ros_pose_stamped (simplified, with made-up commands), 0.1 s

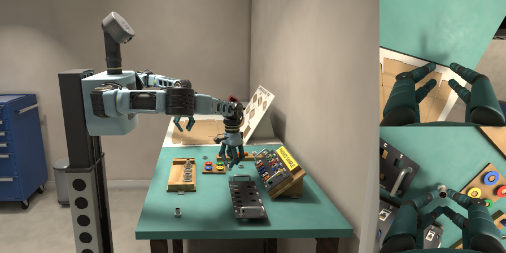R 527 -92 69, 1 0 -100, -59 81 -1, 10, tips 19 -13 130, 19 13 130, -19 6 128, -19 -6 128. L 318 309 111, 0 0 -100, -95 -30 0, 24, tips 19 20 131, 19 -20 131, -19 -20 131, -19 19 131. Base. Camera 394 -1336 561, -3 97 -26, 100 2 -3
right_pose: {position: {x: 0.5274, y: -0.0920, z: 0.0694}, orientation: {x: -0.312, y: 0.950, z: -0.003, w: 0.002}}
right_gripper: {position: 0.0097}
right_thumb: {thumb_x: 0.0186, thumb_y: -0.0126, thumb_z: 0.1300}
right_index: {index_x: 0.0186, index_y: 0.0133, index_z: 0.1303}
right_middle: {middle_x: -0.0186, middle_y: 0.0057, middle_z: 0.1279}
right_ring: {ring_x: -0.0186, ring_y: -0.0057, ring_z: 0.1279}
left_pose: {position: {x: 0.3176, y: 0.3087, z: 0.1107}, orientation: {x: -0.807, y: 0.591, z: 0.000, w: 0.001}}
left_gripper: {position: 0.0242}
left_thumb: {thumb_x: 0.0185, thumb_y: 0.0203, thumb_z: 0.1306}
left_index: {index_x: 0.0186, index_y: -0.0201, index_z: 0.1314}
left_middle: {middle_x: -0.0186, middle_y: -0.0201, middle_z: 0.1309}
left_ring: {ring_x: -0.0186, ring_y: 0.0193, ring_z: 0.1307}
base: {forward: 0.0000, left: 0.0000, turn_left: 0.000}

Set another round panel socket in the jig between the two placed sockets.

right_pose: {position: {x: 0.5023, y: -0.0895, z: 0.0699}, orientation: {x: -0.086, y: 0.996, z: 0.000, w: 0.002}}
right_gripper: {position: 0.0000}
right_thumb: {thumb_x: 0.0186, thumb_y: -0.0020, thumb_z: 0.1259}
right_index: {index_x: 0.0186, index_y: -0.0042, index_z: 0.1221}
right_middle: {middle_x: -0.0186, middle_y: -0.0050, middle_z: 0.1227}
right_ring: {ring_x: -0.0186, ring_y: 0.0050, ring_z: 0.1227}
left_pose: {position: {x: 0.3178, y: 0.3085, z: 0.1108}, orientation: {x: -0.807, y: 0.591, z: -0.001, w: 0.001}}
left_gripper: {position: 0.0247}
left_index: {index_x: 0.0186, index_y: -0.0200, index_z: 0.1314}
left_ring: {ring_x: -0.0186, ring_y: 0.0192, ring_z: 0.1304}
base: {forward: 0.0001, left: -0.0002, turn_left: 0.000}
